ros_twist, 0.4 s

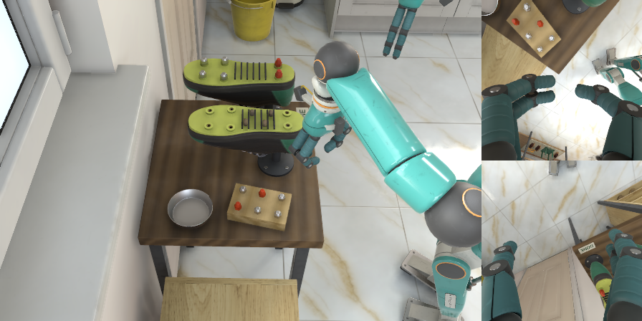R 415 -18 262, 0 0 -100, 0 100 0, 126, tips 0 -75 146, 12 74 147, -12 74 147. L 455 386 216, 0 0 -100, -48 -88 0, 25, tips 0 26 130, 12 -16 131, -12 -16 131. Base. Camera 300 1022 971, 29 -57 -77, -89 -47 1

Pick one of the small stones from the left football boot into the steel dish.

right_twist: {linear: {x: 0.000, y: 0.000, z: 0.000}, angular: {x: 0.00, y: 0.00, z: 0.00}}
right_gripper: {position: 0.126}
right_thumb: {thumb_x: 0.000, thumb_y: 0.000, thumb_z: 0.000}
right_index: {index_x: 0.000, index_y: 0.000, index_z: 0.000}
right_middle: {middle_x: 0.000, middle_y: 0.000, middle_z: 0.000}
left_twist: {linear: {x: 0.000, y: 0.000, z: 0.000}, angular: {x: 0.00, y: 0.00, z: 0.00}}
left_gripper: {position: 0.014}
left_thumb: {thumb_x: 0.000, thumb_y: -0.020, thumb_z: 0.000}
left_index: {index_x: 0.000, index_y: 0.000, index_z: 0.000}
left_middle: {middle_x: 0.000, middle_y: 0.000, middle_z: 0.000}
cmd_vel: {linear: {x: 0.208, y: 0.090}, angular: {z: -0.421}}
